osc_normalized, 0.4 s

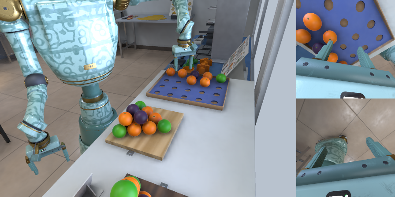R 360 -283 767, 0 0 -100, 0 -100 0, 110. L 283 451 979, -1 0 -100, -34 -94 0, 68. Base. Camera 1024 -159 1385, -75 39 -53, 49 87 -6

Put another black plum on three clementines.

[0.000, 0.000, 0.000, 0.000, 0.000, 0.000, -1.00, -0.165, 0.512, -0.155, 0.000, 0.000, 0.000, -0.24, 0.000, 0.000, 0.000]
